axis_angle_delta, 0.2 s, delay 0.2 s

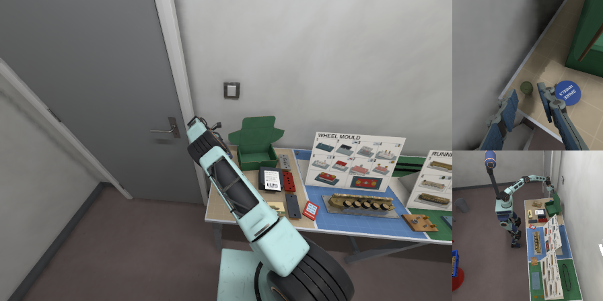R 714 243 61, 38 -40 -83, -70 -71 2, 38. Base. Head 6 46. Camera 0 143 747, 69 7 -72, 10 -100 0

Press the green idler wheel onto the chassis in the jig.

position: 0.4 -0.3 -0.3; rotation: 0.09 -0.73 0.68 0.6
base: 0.0 0.0 0.0
